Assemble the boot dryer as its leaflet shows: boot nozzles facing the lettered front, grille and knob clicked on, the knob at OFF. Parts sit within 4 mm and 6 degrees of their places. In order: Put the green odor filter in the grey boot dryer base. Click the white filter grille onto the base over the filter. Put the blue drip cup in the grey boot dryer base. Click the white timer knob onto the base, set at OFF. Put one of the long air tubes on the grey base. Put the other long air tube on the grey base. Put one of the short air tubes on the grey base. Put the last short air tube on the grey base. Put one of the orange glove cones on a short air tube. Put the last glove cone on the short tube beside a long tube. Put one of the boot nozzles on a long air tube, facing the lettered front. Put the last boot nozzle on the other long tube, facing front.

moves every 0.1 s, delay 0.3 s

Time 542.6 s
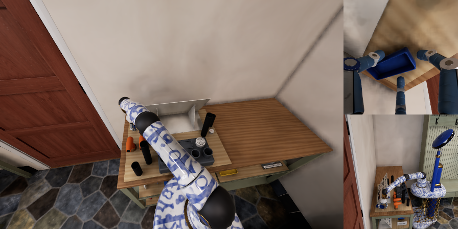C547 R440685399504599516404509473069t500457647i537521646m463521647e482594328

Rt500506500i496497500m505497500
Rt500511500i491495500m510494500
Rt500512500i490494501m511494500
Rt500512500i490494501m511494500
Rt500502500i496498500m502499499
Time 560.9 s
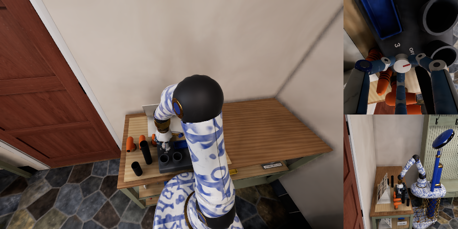C547 R495664346501600500435501424028t500480646i520512646m480511647e517539299

R500507500
R500504500
Rm538480470
hold
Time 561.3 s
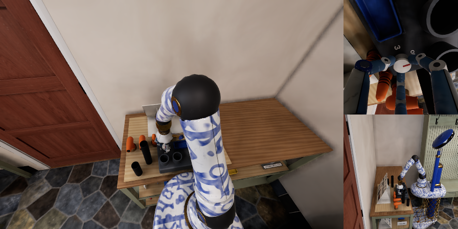C547 R495668346500600500434500425028t500480646i520512646m480511647e516541301

hold
R500504500
R500507500
R500508501
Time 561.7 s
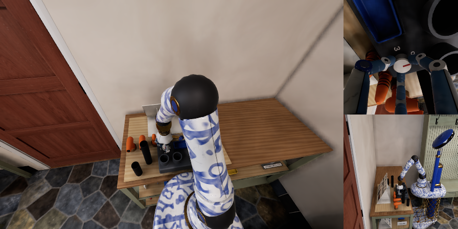C547 R495669346500600500434500425028t500480646i520512646m480512647e516541302

R500510500
hold
R500507500t500528483i464479473m536478472
R500501500
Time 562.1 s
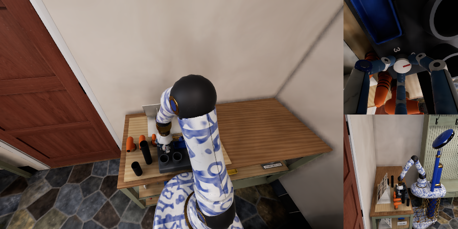C547 R495671347500600500434500425028t500480645i521512646m481512646e515542304

R500494500
R500494500
hold
hold
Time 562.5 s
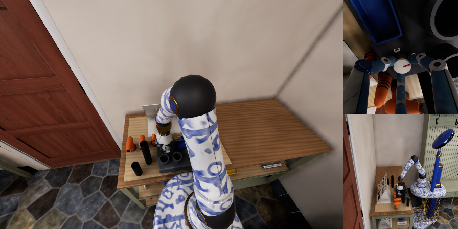C547 R495671346500600500434500425028t500480645i521512646m480512646e515542303

R500497500t500515493i479488489m521488489
R500499500t500499500i499500500m501500500
Ri501500500m499500500
Rt500499500i501501500m499500500
R500500500t500499499i501501499m499500499
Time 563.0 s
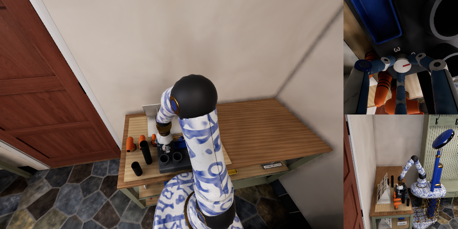C547 R495670346500600500434500425029t500480646i521512646m480512647e516542303

Rt500498499i501501499m498501499
Rt500492500i505503499m494504499
Rt500492501i505503500
Ri504502500m496502500
Ri501501500
R501498500t500496500i502501500m497501500
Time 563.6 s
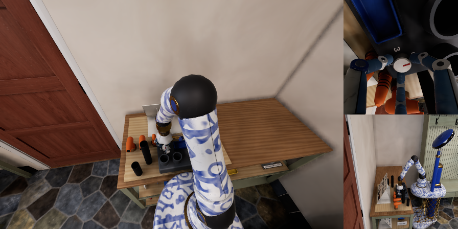C547 R495670346500600500434500425044t500471646i526515646m474515646e516542303

R500486500
R499472499500501500500t500497500
R497461497500504500500m499501500
R494454496500507500500
